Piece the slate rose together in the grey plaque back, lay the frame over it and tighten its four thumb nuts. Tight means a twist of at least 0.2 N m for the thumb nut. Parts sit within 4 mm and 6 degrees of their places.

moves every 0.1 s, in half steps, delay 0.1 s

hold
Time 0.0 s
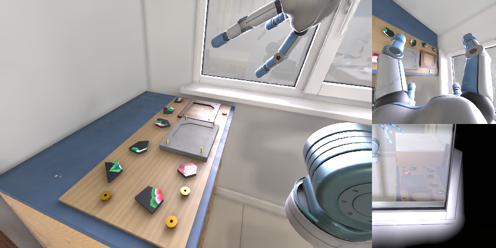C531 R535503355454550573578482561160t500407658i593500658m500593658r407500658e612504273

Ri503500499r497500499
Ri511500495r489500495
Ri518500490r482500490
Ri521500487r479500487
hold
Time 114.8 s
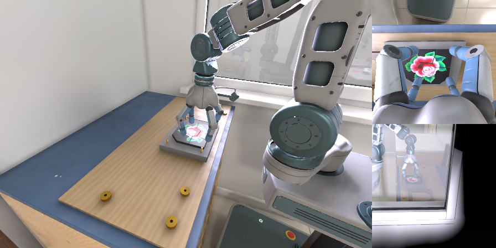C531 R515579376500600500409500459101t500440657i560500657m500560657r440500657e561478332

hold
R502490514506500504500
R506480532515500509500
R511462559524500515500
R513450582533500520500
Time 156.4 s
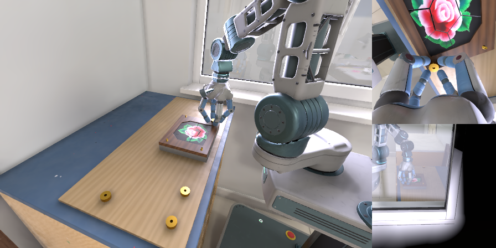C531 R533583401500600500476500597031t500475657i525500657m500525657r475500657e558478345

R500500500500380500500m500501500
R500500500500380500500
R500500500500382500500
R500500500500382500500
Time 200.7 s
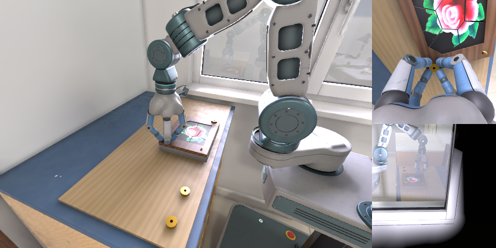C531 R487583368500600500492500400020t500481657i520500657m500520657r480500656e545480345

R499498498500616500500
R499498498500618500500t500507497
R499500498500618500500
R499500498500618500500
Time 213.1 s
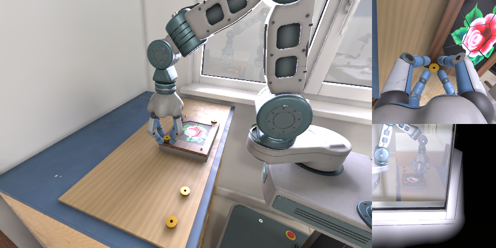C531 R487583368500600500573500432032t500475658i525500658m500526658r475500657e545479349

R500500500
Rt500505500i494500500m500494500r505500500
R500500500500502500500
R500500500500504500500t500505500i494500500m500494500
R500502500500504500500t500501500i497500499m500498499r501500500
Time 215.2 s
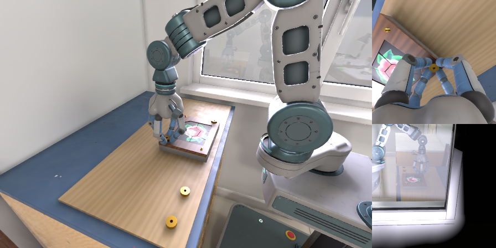C531 R487583368500600500414501550020t500480656i520500657m500520657r480500656e544481341

R500500500500622500500e498506486
R500500500502620499500
R500500500502620499500
R500500500500622500500
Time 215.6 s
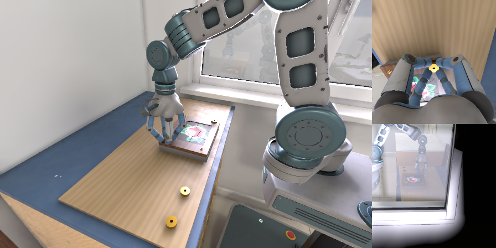C531 R487583367501600500484500599020t500481656i519500657m500520657r480500657e543482339

R502500499501622502500r510500495
R502500499501622502500t500503499i494500497m500493497r507500497
R502500499500614500500t500504499i493500497
R500500500500572500500t500504498i492500496m500491496r508500496
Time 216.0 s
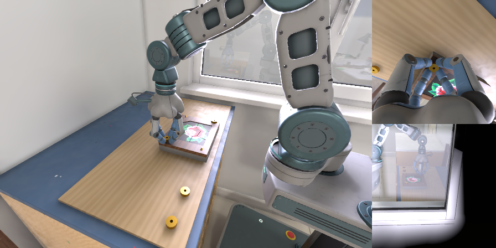C531 R487583368500600500573500568021t500480657i520500657m500520657r480500656e543483338

R500500500500528500500t500504498m500492496r507500497
Rt500505498i491500496m499491496r509500496
Ri490500495m499490495r510500495
R502500499500502500500t500508497i487500494m499486494r513500494
R500500500500518500500t500513493i479500488m499478488r521500488
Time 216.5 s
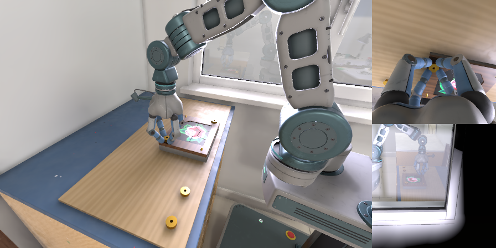C531 R487583368500600500581500559021t500480657i519500657m500520657r479500656e543483338

R500500500500534500500t500515492i477500487m499477487r523500487
R500500500500542500500m499477487
R501500497500544500500t500509496i485500492m499484491r516500492
R502500499500544500500i484500492m499483491r516500492
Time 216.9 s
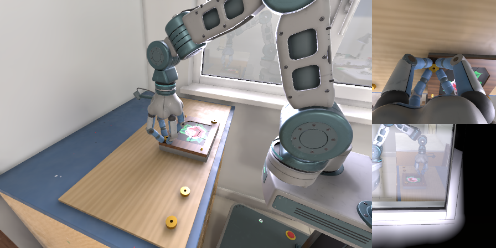C531 R487583368500600500593500538019t500481656i518500656m500519657r481500656e543483338

R500500500500544500500t500511495i481500490m499480489r519500490
R500500500500544500500t500513494i478500488m499478488r521500489
R500500500500544500500t500514493i477500487m499477487r522500488
R500500500500544500500m499477487
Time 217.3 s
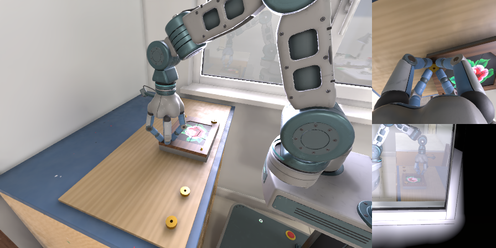C531 R487583368500600500600500507019t500481656i519500657m500519656r481500656e543483338

R500500500500542500500m499477487
R500500500500528500500
hold
hold
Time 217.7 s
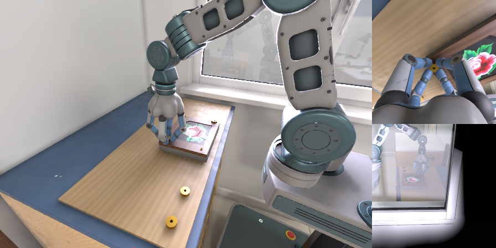C531 R487583368500600500599500484019t500481656i519500656m500519656r481500656e543483338

R500500500500500500500t500510495i483500491m499482491r517500491
R500498500500492500500t500504498i494500497m500494497r506500497
R500498500500452500500t500499500i501500500m500501500r499500500
R500498500500412500500t500497500i503500500m500503500r497500500e501502497
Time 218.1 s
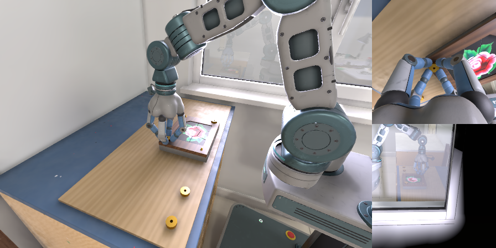C531 R487583368500600500600500490020t500481656i520500657m500520657r480500656e543483338

R500498500500390500500
R500498500500386500500
R500500500500386500500
R501500502500386500500
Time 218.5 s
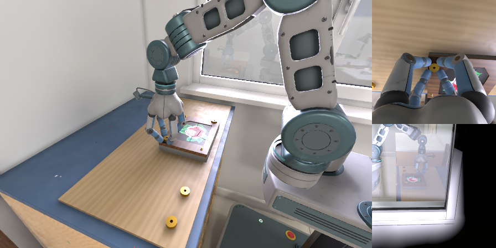C531 R487583368500600500577500564026t500478656i522500657m500522657r478500656e543483338

R500498500500386500500i501500500m500501500
R500500500499386498500t500498500i502500500m500502500r499500500
R500500500499386498500t500498501r498500501
R500500500500386500500t500498501i502500501
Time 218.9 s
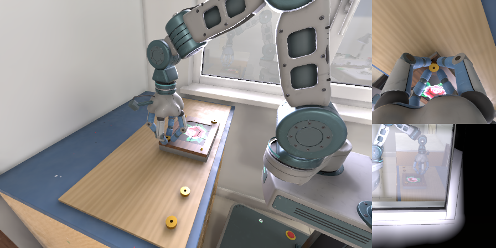C531 R488583367501600500504500600028t500477656i523500657m500524657r477500656e543482339

R500500500498386501500m500501501r498500501
R500500500499394498500e499502503
R499500503500434500500t500499500
R500500500500476500500
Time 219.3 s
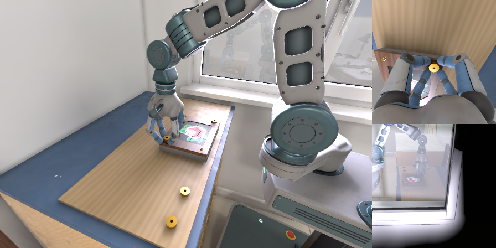C531 R487583368500600500433500574030t500476657i525500658m500525658r475500657e544482340

R500500500500496500500
hold
Rt500504501i495500500m500495500r504500501
R500500500500502500500
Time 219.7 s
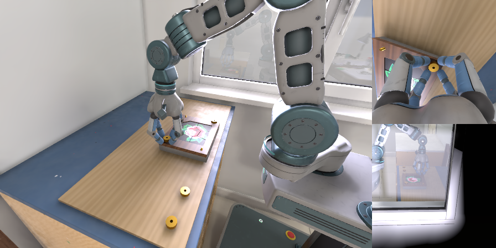C531 R487583368500600500429500571031t500475657i525500658m500525658r475500657e544482340

R500500500500504500500t500505500i494500500m500494500r505500500
R500500500500504500500t500503498i496500498m500496498r504500498
R500502500500504500500t500508496i488500494m500488494r513500494
R500500500500504500500t500513493i481500489m500480489r520500489
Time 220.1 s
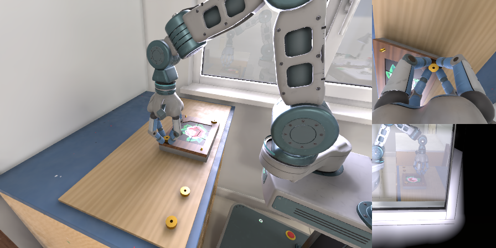C531 R487583368500600500431500572022t500479657i520500657m500520658r479500658e543482340

R500500500500506500500t500515493i478500488m500478488r523500488
R500500500500520500500t500511495i484500492m500484492r517500491
R502498499500536500500
R502498499500542500500
